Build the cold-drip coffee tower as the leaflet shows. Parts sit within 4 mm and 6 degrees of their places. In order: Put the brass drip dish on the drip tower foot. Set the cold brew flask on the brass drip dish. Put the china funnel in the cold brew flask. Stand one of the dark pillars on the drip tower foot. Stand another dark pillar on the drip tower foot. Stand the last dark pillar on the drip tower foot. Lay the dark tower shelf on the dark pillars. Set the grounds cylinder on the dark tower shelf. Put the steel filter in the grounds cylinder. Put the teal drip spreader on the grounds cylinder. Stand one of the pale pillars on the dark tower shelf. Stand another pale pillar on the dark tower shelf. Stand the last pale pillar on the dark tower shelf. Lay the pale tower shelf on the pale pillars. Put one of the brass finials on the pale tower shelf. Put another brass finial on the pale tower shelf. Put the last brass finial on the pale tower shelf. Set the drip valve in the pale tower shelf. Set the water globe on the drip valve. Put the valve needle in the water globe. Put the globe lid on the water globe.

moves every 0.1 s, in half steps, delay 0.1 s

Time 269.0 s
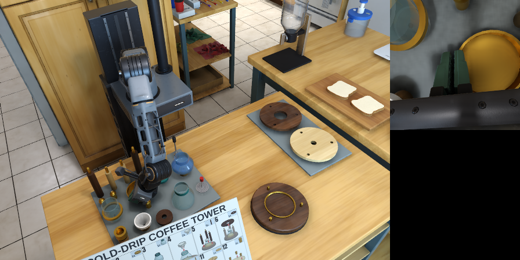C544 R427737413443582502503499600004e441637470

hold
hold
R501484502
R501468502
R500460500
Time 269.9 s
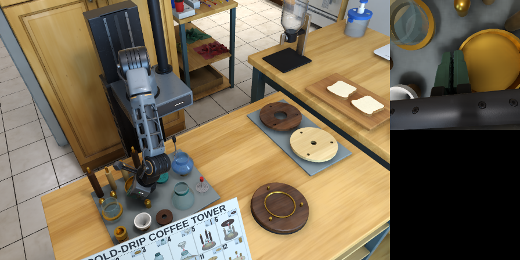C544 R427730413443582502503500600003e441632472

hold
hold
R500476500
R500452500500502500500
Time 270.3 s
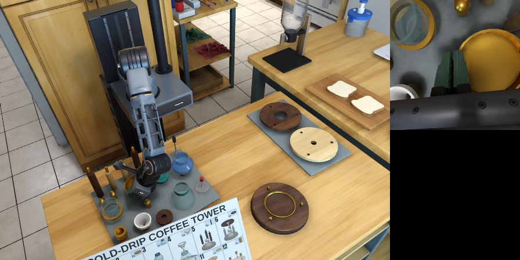C544 R427730413442582502503499600003e441632472

R506432501500506500500
R511430504500514500500
R522440505500522500500
R528456508502530499500
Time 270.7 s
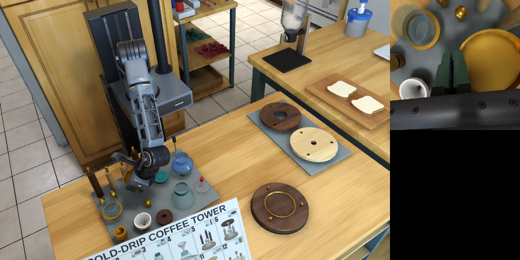C544 R428718413442582505507499600003e440626476

R532470507502534499500
R535476508501538502500
R536480509501540502500
R538480508500540500500
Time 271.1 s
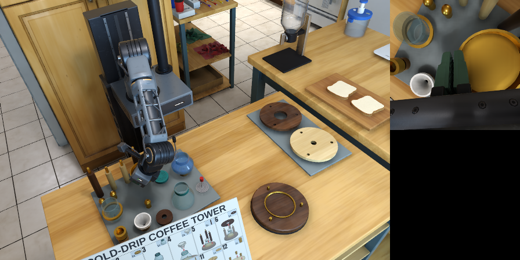C544 R434710414445582518531499595003e442627476

R538480508500538500500
R536480509500538500500
R538480508500540500500
R538478508502540499500
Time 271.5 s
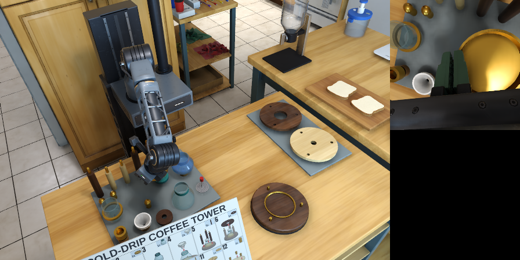C544 R442706416452581533556500583003e444631474

R538478508502540499500
R538478508500540500500
R538480508500538500500
R539480507500538500500
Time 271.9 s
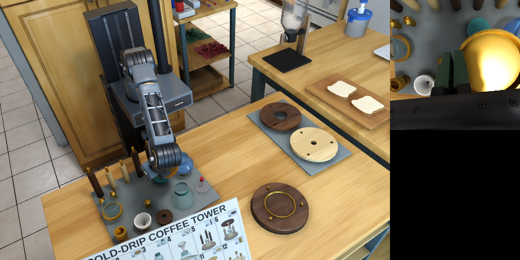C544 R450702418463581545577500563003e445635472

R539480507502538499500
R539480507502540499500
R539480507500540500500
R538480505500540500500
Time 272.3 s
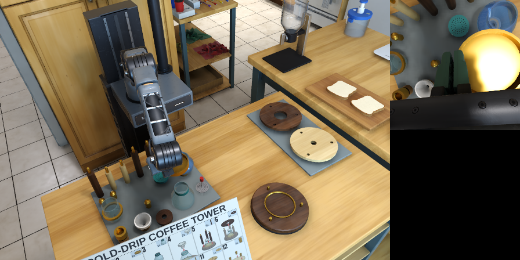C544 R459698419477581554592500540003e446638471

R539482507500538500500
R538484505502538499500
R541484505502540499500
R539486504500540500500
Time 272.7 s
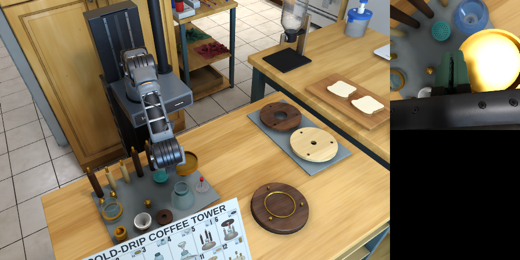C544 R467694420492581558599500513003e446638470

R539486504500540500500
R541486502500538500500
R539488504500538500500
R539490504499540498500
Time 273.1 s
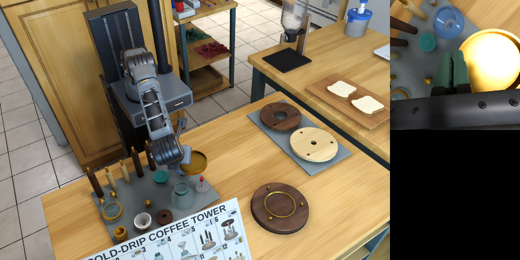C544 R475691421509581558599501484003e446637471

R539488504499540498500
R539488504500540500500
R540488501500540500500
R540488501500538500500
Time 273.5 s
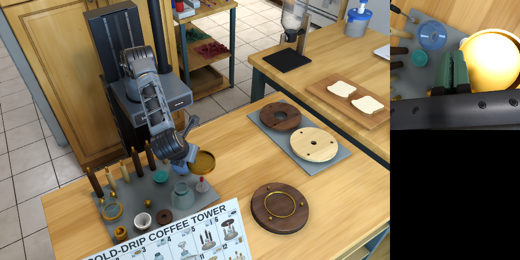C544 R482689421523581554592501460003e446632474

R538486502499538498500
R538488502499540498500
R538488502500540500500
R537488501500538500500
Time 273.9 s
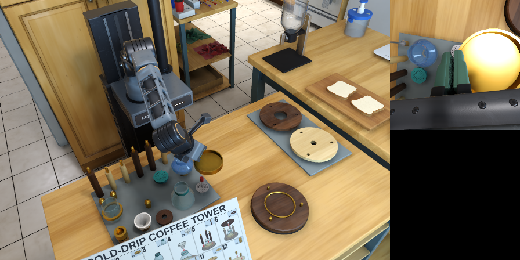C544 R492687422538581544575501433003e446626478

R538488499500538500500
R537488501499538498500
R537488501500538500500
R534488500500536500500
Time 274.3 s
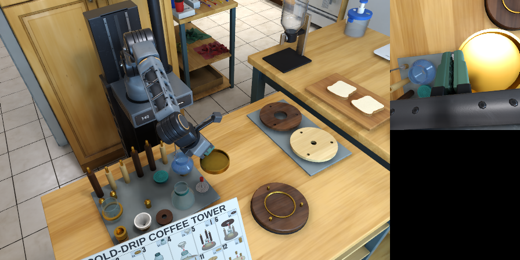C544 R498685422547581534556502417003e446621482

R528490500500530500500
R518494500499522498500
R510496500
R503498500
